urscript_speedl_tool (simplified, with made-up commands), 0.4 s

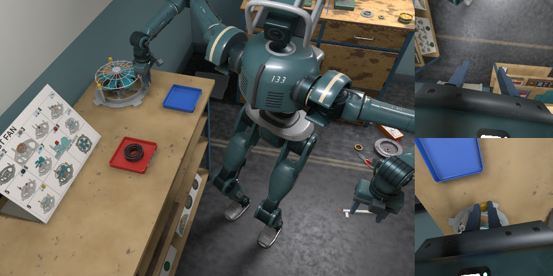R -280 937 1157, 0 100 0, -26 0 -96, 16. L 439 869 468, 0 100 0, 92 0 -40, 60. Base. Camera 1065, -1 75 66, 100 2 0

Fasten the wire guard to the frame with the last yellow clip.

right: speedl(in_tool([-0.125, -0.149, -0.048, 0.00, 0.00, 0.00]), a=5)
right: rq_move(254)
left: speedl(in_tool([0.000, 0.000, 0.000, 0.00, 0.00, 0.00]), a=5)
left: rq_move(116)
set_base([0.000, 0.000, 0.000])
